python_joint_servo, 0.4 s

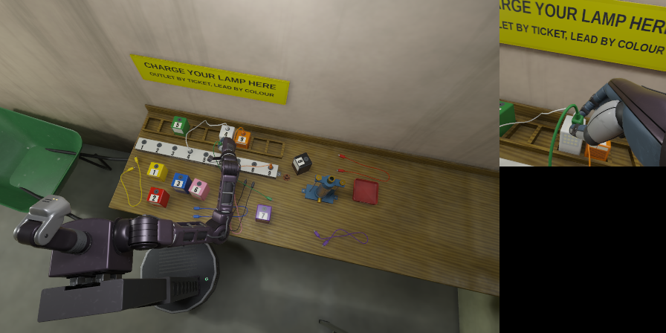R joints -2 39 34 105 59 -61 21, 474 -423 253, 48 41 -78, 84 -47 26, 2, tips 13 29 104, 13 49 105, 6 37 53, -9 36 47, -18 35 43. Torso joints 814. Base. Camera -108 -501 1387, 37 -3 -93, -12 -99 -1
arm.servo_j([-0.037, 0.685, 0.589, 1.835, 1.033, -1.069, 0.360])
arm.gripper.move(0.002)
arm.move_thumb(0.013, 0.029, 0.104)
arm.move_index(0.013, 0.049, 0.105)
arm.move_middle(0.006, 0.037, 0.053)
arm.move_ring(-0.009, 0.036, 0.047)
arm.move_little(-0.018, 0.035, 0.043)
torso.move(0.814)
base.move(0.000, 0.000, 0.000)

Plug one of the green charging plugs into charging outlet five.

arm.servo_j([0.063, 0.596, 0.364, 1.626, 1.027, -1.002, 0.279])
arm.gripper.move(0.000)
arm.move_thumb(0.016, 0.048, 0.097)
arm.move_index(0.017, 0.031, 0.097)
arm.move_ring(-0.009, 0.036, 0.046)
